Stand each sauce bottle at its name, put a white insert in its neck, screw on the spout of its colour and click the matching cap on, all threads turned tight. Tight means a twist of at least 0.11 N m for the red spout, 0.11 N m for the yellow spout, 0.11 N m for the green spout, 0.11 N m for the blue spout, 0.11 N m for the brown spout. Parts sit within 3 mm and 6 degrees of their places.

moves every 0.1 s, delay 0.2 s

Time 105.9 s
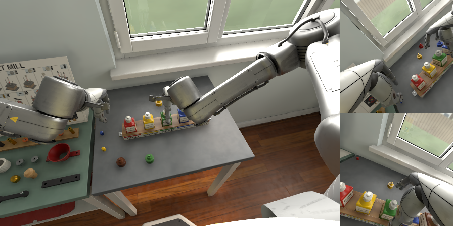C551 R495632363483598499495500600104t509491633i525610636m507611636r489543571e587547343 L442615342500600500502500400013t515470634i516429635m507453580r489456571e370521288 E487551

R485476483501485498500t502510500i500492499m500490500 L462482508
R475485473501476497500t502510500m500490500e489484504 L454478509
R470497468501471497500t502509500i500495499m500489500e482493505 L451478511
R469503467501470497500t502510500i500493500m500489500e479497506 L453477511
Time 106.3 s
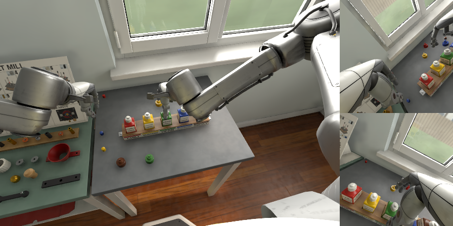C551 R489624357486599497475500597079t511504634i525600636m507597635r489543572e585541344 L428609345500600500502500400013t515470634i516429635m507453580r489456571e363515276 E487551

R470506467501470497500t502511500i500490500m500489500 L460480510
R470506467501470497500t502510500i500489500m500495500 L469484507
R470506467502470498500t501508500i500489500m500495500 L483491503
R470507466502470498500t500502500i500495500e471498506 L494496501
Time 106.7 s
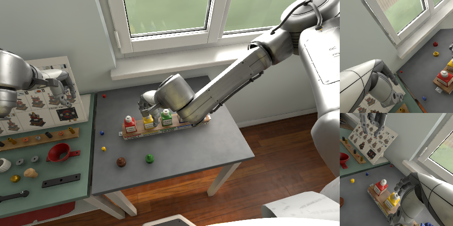C551 R477626344493600494438500578055t513516634i525590635m507584636r489543572e576540346 L412601350501600500502500400013t515470634i516429635m507453580r489456571e359509264 E487551

R470506466502470499500t500502500i500495500e468495505
R470506467503470499500i500499500m500498500 L501499499
R470508466503470499500t500505499i500497499m500497499r500500497
R471511467503471499500t500501500i500498500m500499500r499500500
